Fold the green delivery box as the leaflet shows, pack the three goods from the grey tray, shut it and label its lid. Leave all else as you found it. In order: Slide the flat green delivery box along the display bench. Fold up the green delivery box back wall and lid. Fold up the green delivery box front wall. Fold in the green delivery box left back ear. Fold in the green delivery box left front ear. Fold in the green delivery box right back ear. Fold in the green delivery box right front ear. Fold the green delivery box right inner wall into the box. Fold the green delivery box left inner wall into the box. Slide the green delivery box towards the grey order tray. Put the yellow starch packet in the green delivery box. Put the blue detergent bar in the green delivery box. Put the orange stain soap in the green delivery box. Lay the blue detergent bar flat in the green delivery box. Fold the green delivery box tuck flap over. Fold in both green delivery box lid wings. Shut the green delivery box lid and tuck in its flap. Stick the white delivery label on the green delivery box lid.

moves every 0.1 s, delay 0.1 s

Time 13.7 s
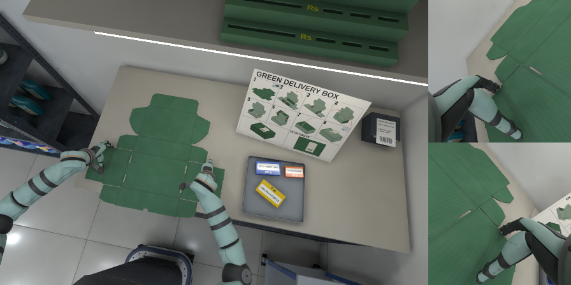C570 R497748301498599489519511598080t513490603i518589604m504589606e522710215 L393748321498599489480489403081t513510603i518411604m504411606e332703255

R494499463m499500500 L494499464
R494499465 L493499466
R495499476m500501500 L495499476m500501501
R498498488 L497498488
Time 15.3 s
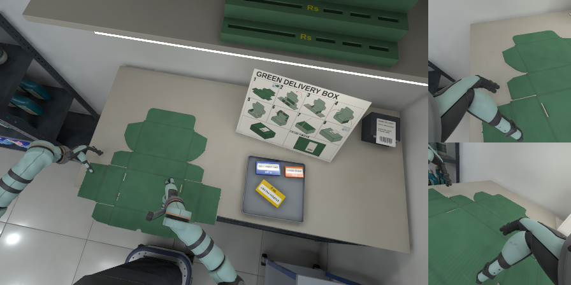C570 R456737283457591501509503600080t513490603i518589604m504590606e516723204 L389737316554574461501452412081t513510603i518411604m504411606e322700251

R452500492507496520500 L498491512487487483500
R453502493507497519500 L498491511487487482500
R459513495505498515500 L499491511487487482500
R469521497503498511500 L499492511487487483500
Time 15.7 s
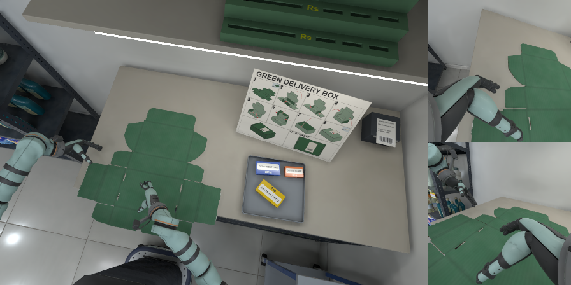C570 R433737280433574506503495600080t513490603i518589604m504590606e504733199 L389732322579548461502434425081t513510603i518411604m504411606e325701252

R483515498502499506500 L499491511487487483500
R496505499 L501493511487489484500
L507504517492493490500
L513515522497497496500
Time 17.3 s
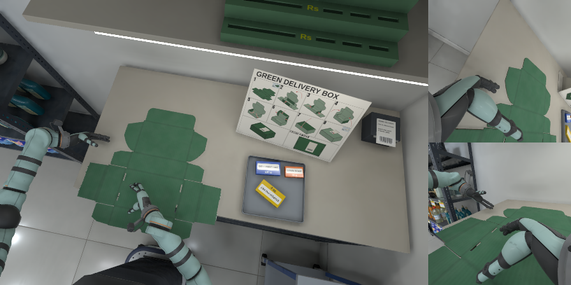C570 R424744280426567507502492600080t513490603i518589604m504590606e499737195 L393734335595514472495419442081t513510603i518411604m504411606e340701259

hold
R500504499
R500510500
R500513500500501500500
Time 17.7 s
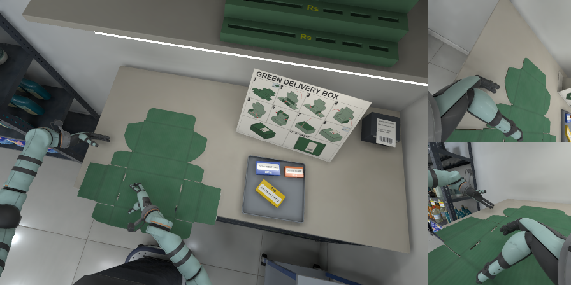C570 R424745280426567507502492600080t513490603i518589604m504590606e499737195 L393734335595514473495419442081t513510603i518411604m504411606e340701259

R500512499502501500500
R500506497511501498500
R500503495520500496500 L502498498
R499502495524500495500 L508503498500501500500
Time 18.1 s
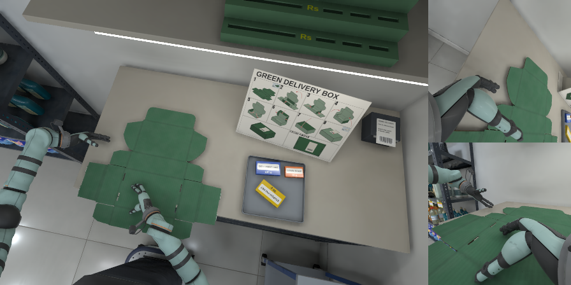C570 R424749280427567516503481598080t515489603i518589604m505590605e497738192 L393734335595514473495419442081t513510603i518411604m504411606e340701259

R499502495523500495500t497501500m498499500 L517507499
R499502497514500497500t496501500 L528505497500501500500
R500501499505500499500t495501500 L537501493
Rm498498500 L540499491
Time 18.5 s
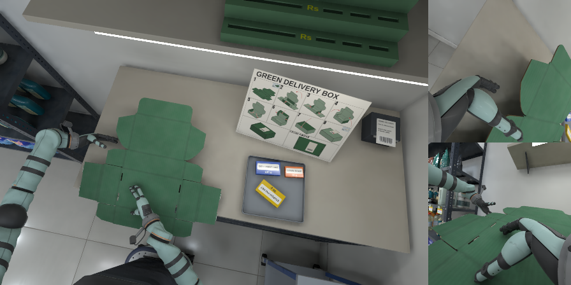C570 R424749279431565532501456590080t515489603i518589604m504591605e496741184 L402736334595514471494419442081t513510603i518411604m504411606e344702260

R500501500t494501500m498498500 L540498491
L540498491
R500501500499501500500t494502500m498497500 L537498491501500500500
R501501502490501502500t494502500 L520497489507503497500
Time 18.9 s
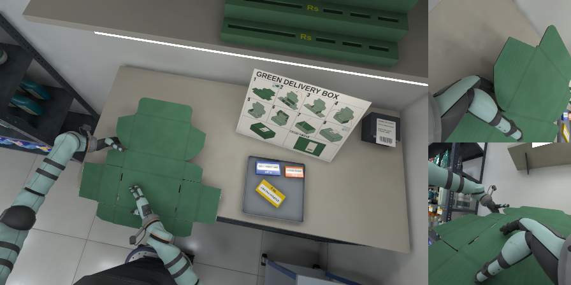C570 R424749279431565533501456590080t515489603i518589604m504591605e496741184 L420736330595514471494419442081t513510603i518411604m504411606e349705259

R501501504480500504500t494502500m497497501 L501495487513506494500
R501500504476500504500t494502500 L493494487515507492500
R501501504477500504500t494502500 L492493487516507492500
R501502503484500502500t498501500m496496501 L493488484516506494500
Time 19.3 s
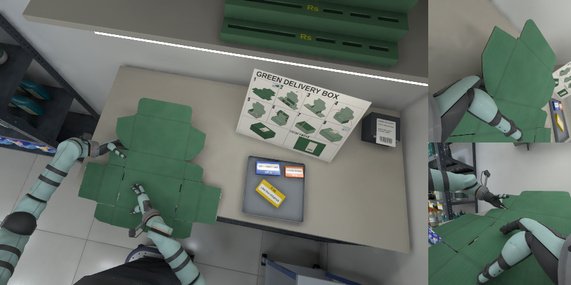C570 R424749280427567515504482598080t510490603i518589604m506591604e496739189 L421735324593511465482432429081t513510603i518410604m504411606e347711255

Rt503500500m495496502 L494483481515505496500
R499503499497500500500t504499500 L493482478515505497500
L493484476515506497500i500502501
Rm494497502 L493489475515506497500
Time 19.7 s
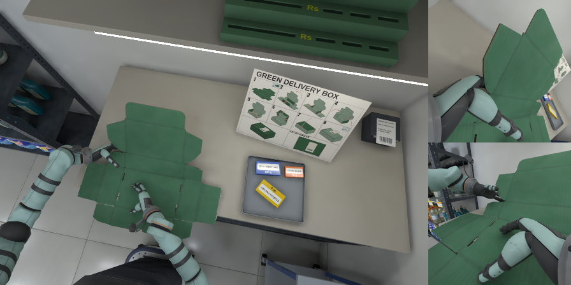C570 R425749280426566510504489599080t512490603i518589604m507590605e497738193 L418729316591514461471452417081t513510603i518409604m504411606e339717248

Rm493497501 L493493475514506496500
Rm493497501 L493496475514506496500
Rm492497501 L493499475515507496500i501503501
Rm492497501 L493503475515507496500
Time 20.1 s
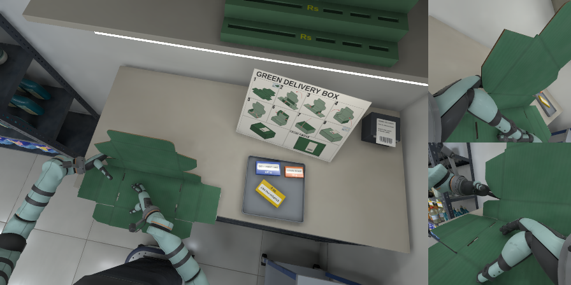C570 R424749280426566510504490599080t513490603i518589604m505589605e497738193 L415727305588518456462473412081t513510603i517410604m504410606e334722240

Rm492497501 L493506475514507495500
L493509477514507495500i500502501m500502500
L494511478514507495500
L495514480514507495500m500504501
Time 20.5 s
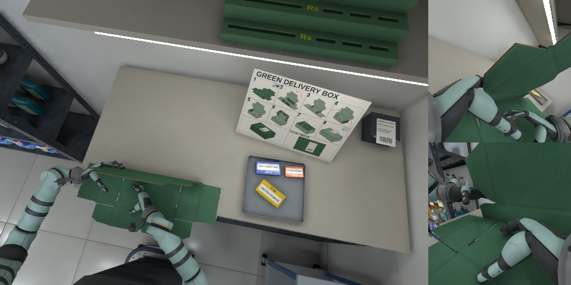C570 R424749280426566509503490599080t514489603i518589604m503589606e497738193 L411730295585522452451495413081t513510603i518411604m504407605e333729231

Rm495497500 L495515483513507496500m500505501
L497510489507504497500i499500500m499506501
L500502497501501499500i500499500m499506501
L503493507495498502500m499506501
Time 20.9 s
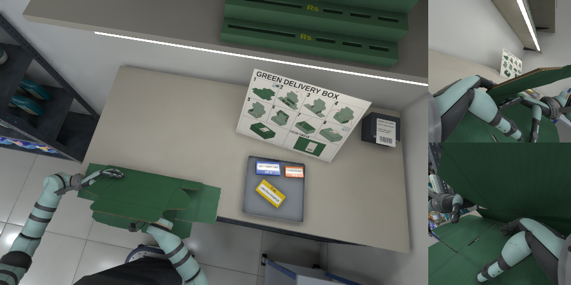C570 R424749280426566509503490599080t514489603i518589604m503590606e497738193 L409735289583524449446511417081t513510603i518413605m504408605e335733225

L505487514489496505500i500498500m499506501
Rt498500499 L506484516486494505500
Rt498501499m496497500 L507484519486493505500
L510485526483492506500m499502500
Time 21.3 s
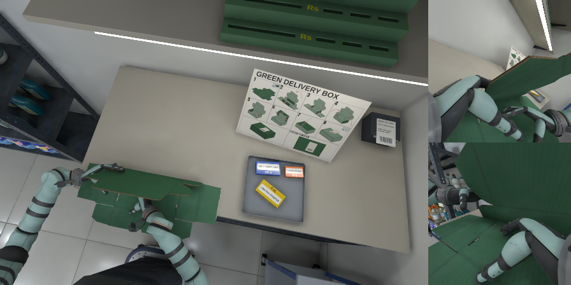C570 R424749280426566509503490599080t514489603i518589604m503590605e497738194 L412731296584521451451494413081t513510603i518411604m503412606e333730229

Rt498503501 L511489534479491506500
Rt498504501 L509499539477496502500
Rt498506502 L507508539478501497500m500499500
Rt498507502 L506515533487501497500m501498500
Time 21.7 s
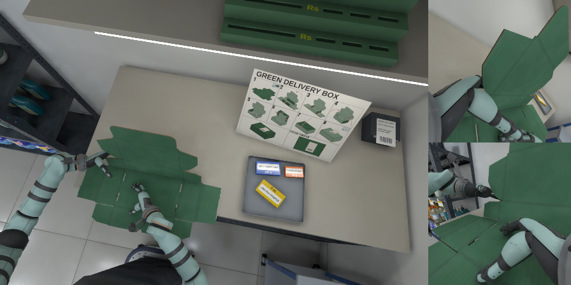C570 R424749280426566509503491600080t514490602i518589604m503590605e497738193 L415728311587511452458465416081t513510603i518411604m503414605e336721242

Rt497507502m497497501 L505519524496500499500m501497500
Rt497506501 L504513512
Rt497504500 L502504503
Rt496503500
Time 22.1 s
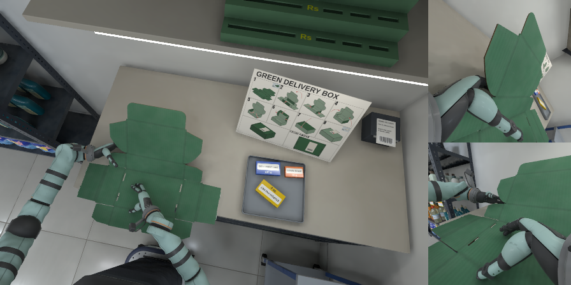C570 R424749280426566509503491600080t514493604i518589604m503590605e497738193 L417735319586505450456460420081t513511603i518411604m503411606e348715252

Rt496502499
hold
Rt495502500
L500499500
Rm497497500
hold
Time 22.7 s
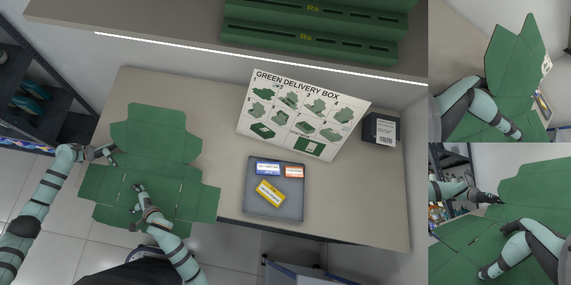C570 R424749280426566509504491600080t514493603i518589604m503590605e497738193 L417735320587505450456460420081t513511603i518411604m504411606e348715252

hold
hold
Rt495502500
hold
hold
Rt494502500
Rm498497501
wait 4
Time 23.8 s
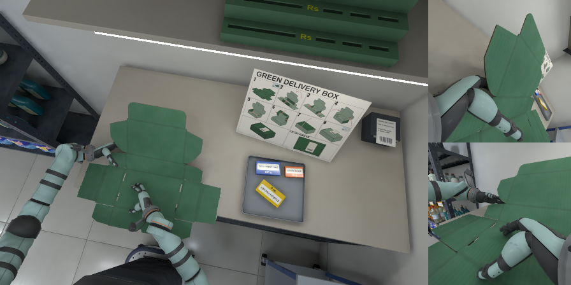C570 R424749280426566509504491600080t514493603i518589604m503590605e497738193 L417735320587505450456460420081t513511603i518411604m504411606e348715252

hold
Rt493502500
hold
hold
hold
Rt493502499
hold
Rt493503500
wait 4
Rt492503500 L479497501497494502500
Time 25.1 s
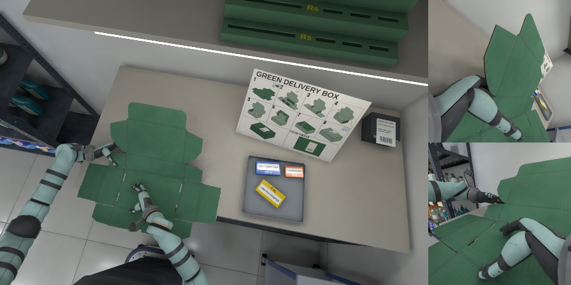C570 R424749280426566508504492600080t514493603i518589604m503590605e497738193 L417735320587505450456460420081t513511603i518411604m504411606e348715252

L457495502494487504500
L449494501493485505500
Rt492502499 L451493499493485505500
L458493489491487505500
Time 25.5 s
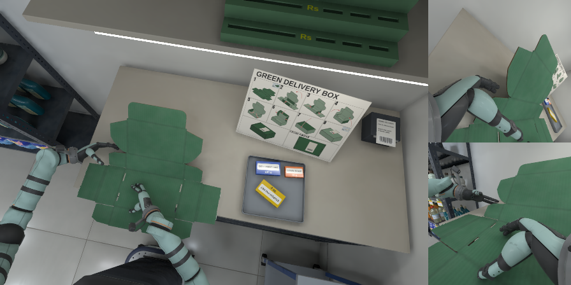C570 R424749280426566509504492600080t513494604i518589604m503590605e497738193 L400733321594508467474451417081t513511603i518411604m504411606e335717246

R501502499 L467492476489489506500
R501496499m498498501 L475492464486491507500
R501489501500498498500 L481492456485492506500
R499489510501492491500m500499500 L487496452488495502500
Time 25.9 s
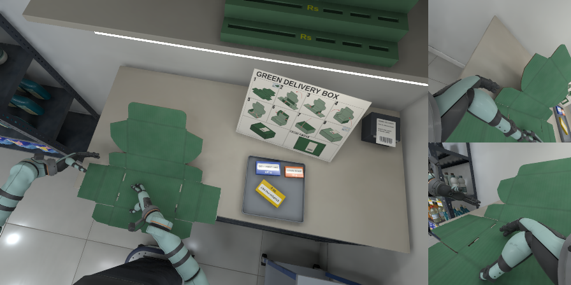C570 R424748280426567508504492600080t509494603i518589604m502588606e497738194 L386731310597513481494435425081t513511603i518411604m504411606e314713234

R498492519502486483500t503497501m502501499 L491500450492497497500
R498495523502483479500t506495501m502502499 L493503450494498495500
R497495523502482478500 L493504449495498494500
R497495523502483478500 L493504449495499494500e487502455
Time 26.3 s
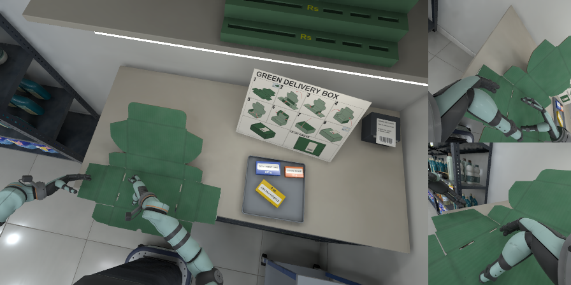C570 R424746289445583496480492598080t510491603i518589604m503589605e500728210 L381731289599508487497426433081t513511603i518411604m504411606e300708217

R497496521502484480500t502499500 L493503449495499494500
R498501512501490488500 L494504449495498493500
R500507503 L494504449495498494500
R501509499 L494503449495498494500
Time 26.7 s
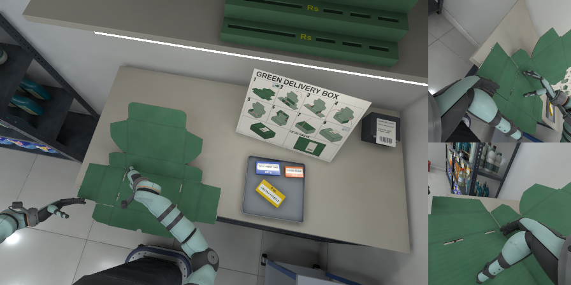C570 R423747296467594489461497592080t513490603i518589604m503589605e497716225 L377733267599498490492421439081t513511603i518411604m504411606e294707196

R501509499501500500500 L496505452496498494500
R501505499 L507513462497499493500
L519522473498500492500
L528529482498500492500
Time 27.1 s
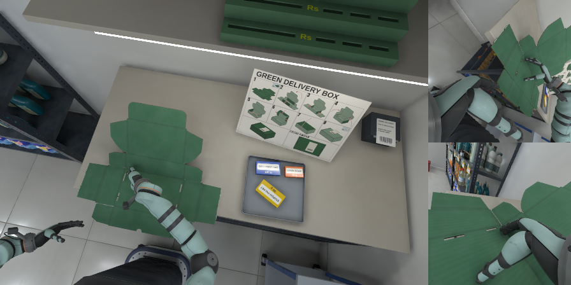C570 R423749296467594491461495592080t513490603i518589604m504591604e496717224 L378737249599487493486419443081t513511603i518411604m504411606e295707176

R500503500m499499501 L535530488499500493500e530535491
L541520498e526531505
Rm498500502 L544508508e519525521
Rt499500500 L545503512e518523527
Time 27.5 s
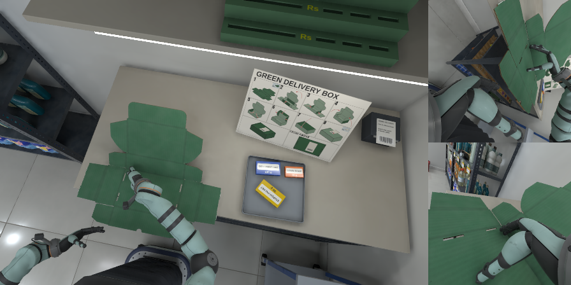C570 R423749296467594491461495592080t513489603i518589604m504590605e496717224 L395747245598479494479420444081t513511603i518411604m504411606e306721173

L543501512e520522526
L526492509
L509482505500500500500
L500476502
